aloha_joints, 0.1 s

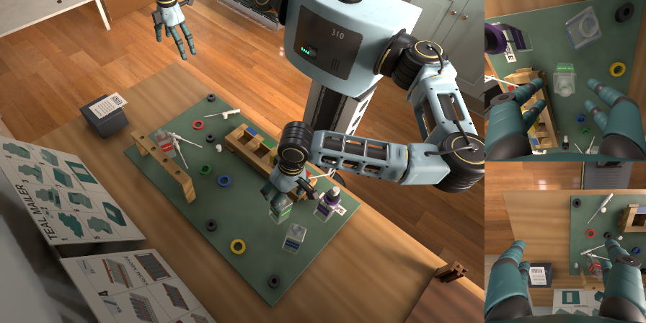R joints 24 116 -16 122 -65 86 112, 343 -395 1075, 0 0 -100, 0 100 0, 112, tips 19 -66 131, 19 66 131, -19 66 131, -19 -66 131. L joints 89 48 -92 110 -92 88 53, 445 170 951, 0 1 -100, 99 -14 0, 61, tips 19 39 131, 19 -39 131, -19 -38 131, -19 38 131. Torso joints 705. Base. Camera 793 360 1659, -40 -40 -83, -71 70 1
[1.545, 0.845, -1.605, 1.914, -1.608, 1.530, 0.926, 0.55, 0.019, 0.039, 0.131, 0.019, -0.039, 0.131, -0.019, -0.038, 0.131, -0.019, 0.038, 0.131, 0.416, 2.023, -0.279, 2.132, -1.130, 1.495, 1.958, 1.00, 0.019, -0.066, 0.131, 0.019, 0.066, 0.131, -0.019, 0.066, 0.131, -0.019, -0.066, 0.131, 0.705, 0.000, 0.000, 0.000]

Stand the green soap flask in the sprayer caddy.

[1.477, 0.841, -1.646, 1.902, -1.681, 1.456, 0.918, 0.55, 0.019, 0.039, 0.131, 0.019, -0.039, 0.131, -0.019, -0.039, 0.131, -0.019, 0.039, 0.131, 0.416, 2.023, -0.278, 2.132, -1.130, 1.495, 1.958, 1.00, 0.019, -0.066, 0.131, 0.019, 0.066, 0.131, -0.019, 0.066, 0.131, -0.019, -0.066, 0.131, 0.705, 0.000, 0.000, 0.000]
